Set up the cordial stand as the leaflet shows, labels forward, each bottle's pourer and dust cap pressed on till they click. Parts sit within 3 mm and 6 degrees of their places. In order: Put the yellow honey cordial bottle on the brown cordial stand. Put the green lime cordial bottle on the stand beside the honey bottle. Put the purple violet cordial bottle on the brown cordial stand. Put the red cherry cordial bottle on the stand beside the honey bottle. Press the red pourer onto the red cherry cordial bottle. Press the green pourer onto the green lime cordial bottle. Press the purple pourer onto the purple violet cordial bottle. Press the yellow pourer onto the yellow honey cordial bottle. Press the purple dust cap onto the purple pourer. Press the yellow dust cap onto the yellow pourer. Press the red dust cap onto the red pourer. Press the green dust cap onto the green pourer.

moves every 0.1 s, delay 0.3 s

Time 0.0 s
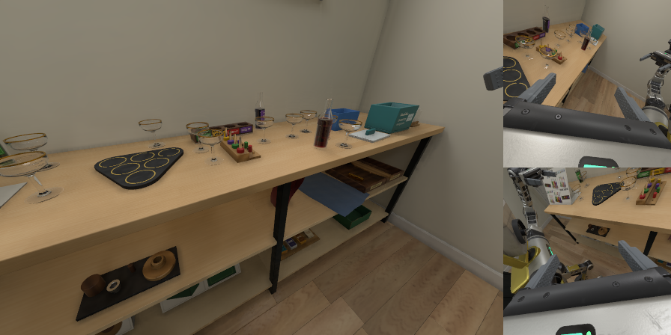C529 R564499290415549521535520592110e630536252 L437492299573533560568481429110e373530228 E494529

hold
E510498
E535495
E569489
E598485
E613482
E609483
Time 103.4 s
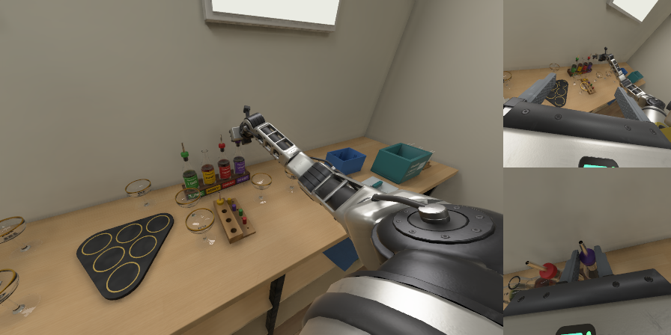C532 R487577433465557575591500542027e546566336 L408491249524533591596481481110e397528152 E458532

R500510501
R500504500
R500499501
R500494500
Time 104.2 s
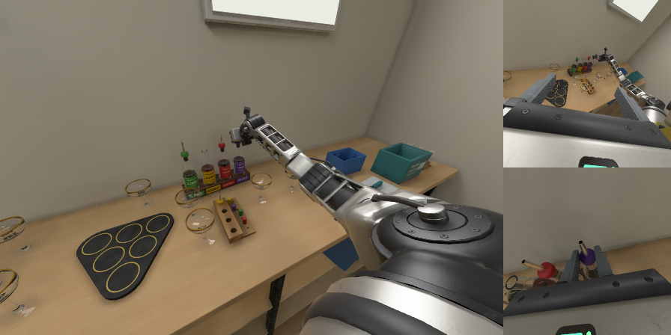C532 R487577433465557575591500542027e546565336 L408491249524533591596481481110e397528152 E458532

hold
hold
R500502499
R500505499500500500513
R500504500
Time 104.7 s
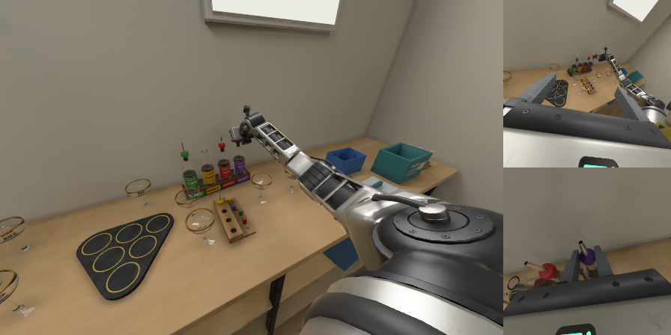C532 R487576433465557574591500542027e546565336 L408491249524533591596481481110e397528152 E458532

hold
R500503499
R500502498
R504494491
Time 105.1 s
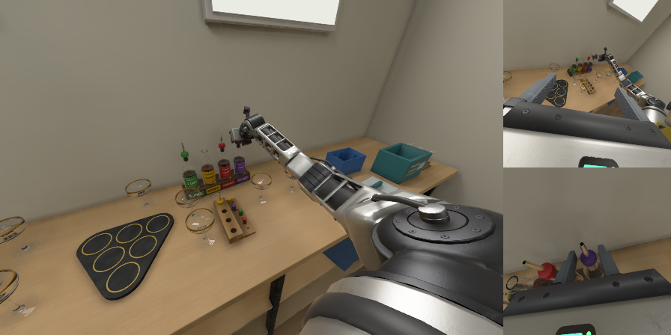C532 R487577434465557574591500542040e546565336 L408491249524533591596481481110e397528153 E458532

R507488483500499500500
R505494473500495500500
R498507464500490500500
R492520460500485500500
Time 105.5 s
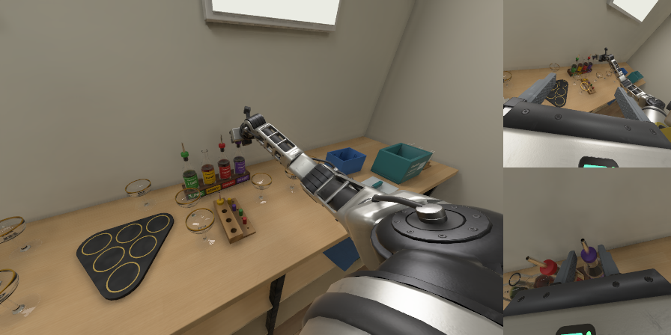C532 R488576431465557574591500542040e547566335 L408491249524533591596481481110e397528152 E458532

R489528460500482500500
R487532460500481500500
R487533460500482500500
R488533460500482500500
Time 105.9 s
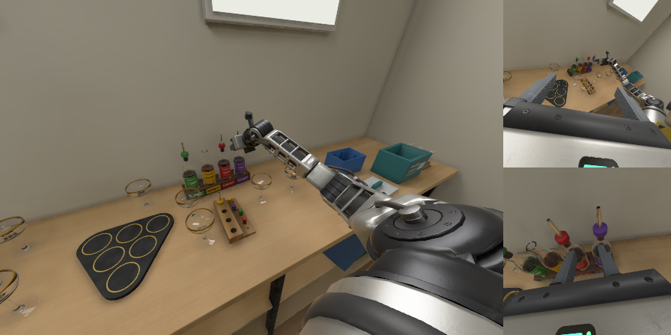C532 R486580416453557568582500557040e560570331 L408491249524533591596481481110e397528152 E458532

R488532461500481500500
R489532462500481500500
R490532463499482500500
R491529467499484500500
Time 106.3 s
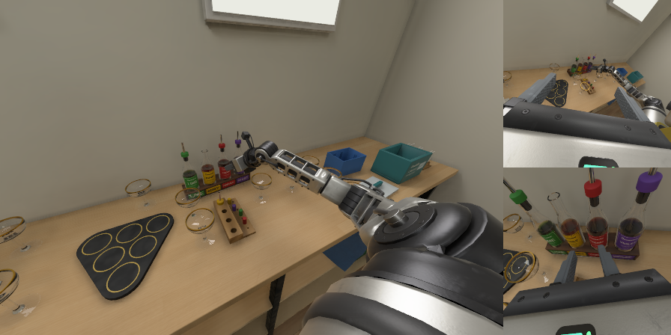C532 R481594398437557553564499577040e570574325 L408491249524533591596481481110e397528153 E458532

R492524472500487501500
R494519478500490500500
R496514485500492500500
R498507492
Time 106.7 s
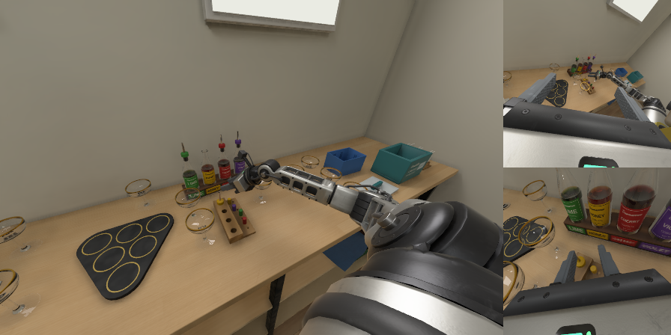C532 R476607383426557536543500590040e575575321 L408491249524533591596481481110e397528152 E458532

hold
R500500500
hold
hold
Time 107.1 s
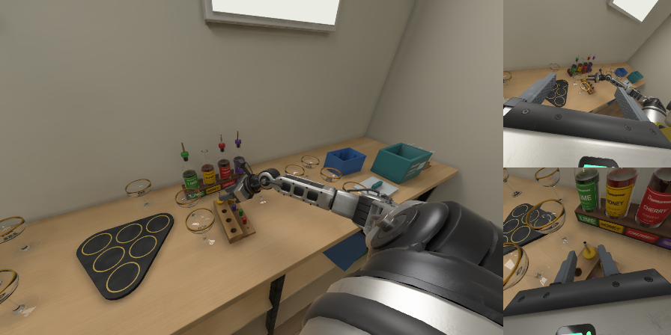C532 R475612378423556529535500594040e576577320 L408491249524533591596481481110e397528152 E458532

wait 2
R495508502
R490516503
R489519504
R491517504
R492514503
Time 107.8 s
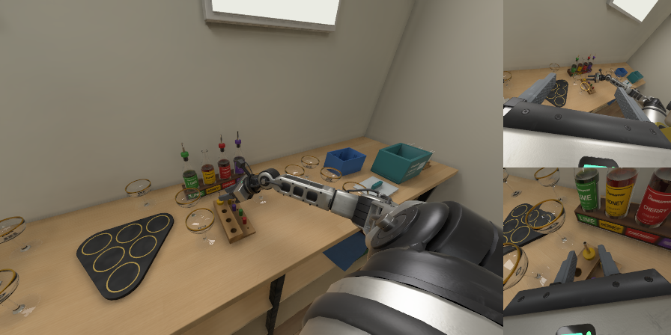C532 R474613378423556529535500594040e575577320 L408491249524533591596481481110e397528153 E458532

R493511502
R496507501
hold
hold
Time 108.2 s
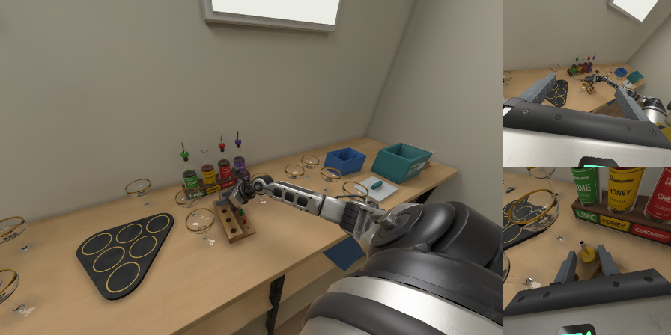C532 R470620380423556529535500594040e569582320 L408491249524533591596481481110e397528152 E458532

R500500500500500500460
hold
hold
hold
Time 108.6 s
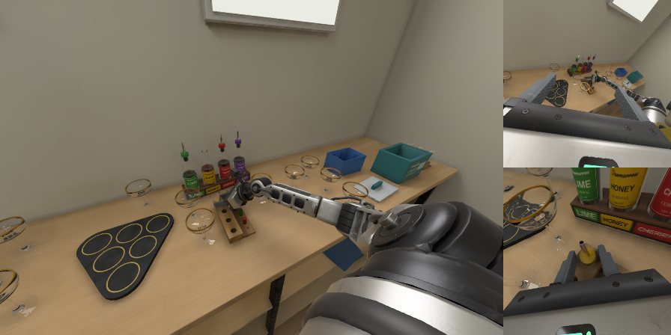C532 R469622380423556529535500594040e567583320 L408491249524533591596481481110e397528152 E458532

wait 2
R500489500
R500478501
R499469506500503500500
R496465510500506500500
